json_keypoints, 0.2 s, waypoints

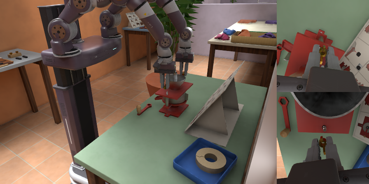R 483 3 193, 2 1 -100, 99 11 2, 15. L 515 220 184, -1 -1 -100, 99 10 -1, 15. Base. Camera 803 -874 622, -43 79 -44, 89 46 -4
{"right": {"points": [480.8, 2.2, 313.1, 465.8, 1.3, 192.8, 500.8, 5.1, 193.5]}, "left": {"points": [516.0, 221.6, 304.1, 532.9, 222.3, 184.0, 497.6, 218.6, 184.3]}, "base": [0.0, 0.0, 0.000]}

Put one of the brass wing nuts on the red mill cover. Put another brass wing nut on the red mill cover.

{"right": {"points": [486.5, 16.5, 304.4, 480.2, 13.6, 184.1, 497.4, 24.4, 184.7]}, "left": {"points": [513.3, 203.9, 300.8, 522.1, 206.9, 180.7, 504.8, 196.2, 180.9]}, "base": [-0.4, -0.1, 0.000]}
